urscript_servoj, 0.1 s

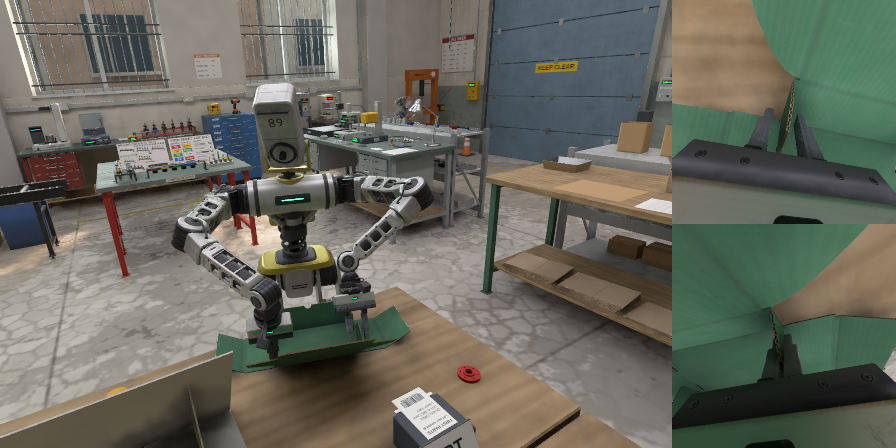R joints 91 18 -114 67 -71 77 -136, 494 -112 865, -20 0 -98, 2 -100 0, 2. L joints 100 29 -127 109 -128 56 -81, 492 125 872, 50 1 -87, 2 -100 0, 30. Torso joints 421. Base. Camera 1390 -75 1541, -93 16 -34, 18 98 -5
servoj([1.5841, 0.3100, -1.9866, 1.1722, -1.2392, 1.3433, -2.3801]) # right
rq_move(250) # right
servoj([1.7492, 0.5107, -2.2161, 1.9037, -2.2282, 0.9807, -1.4135]) # left
rq_move(185) # left
set_torso([0.421])
set_base([0.000, 0.000, 0.0000])

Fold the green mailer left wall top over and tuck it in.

servoj([1.5857, 0.3122, -1.9886, 1.1805, -1.2462, 1.3342, -2.3744]) # right
rq_move(255) # right
servoj([1.8318, 0.5507, -2.1901, 2.0225, -2.1746, 1.0478, -1.4058]) # left
set_base([0.000, 0.000, -0.0002])
